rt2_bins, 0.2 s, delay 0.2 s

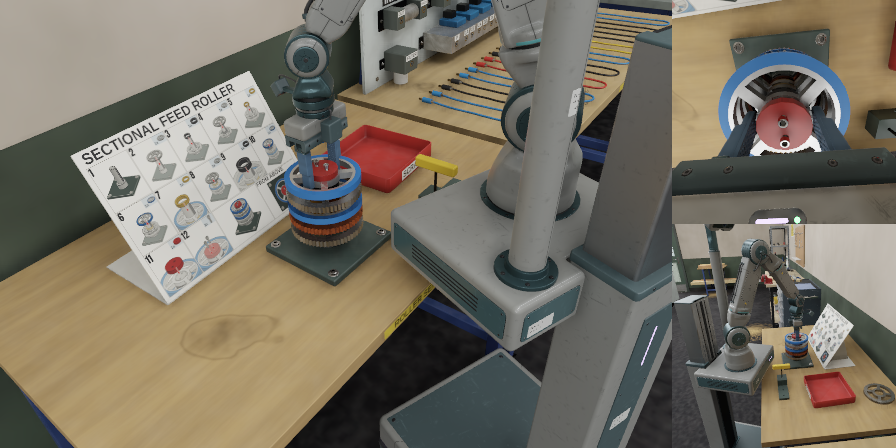R 296 279 167, 0 -1 -100, 33 -94 0, 61. Base. Camera -475 663 682, 71 -37 -59, -51 -86 -7

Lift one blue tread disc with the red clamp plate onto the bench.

0 128 128 135 128 128 128 137 128 128 128
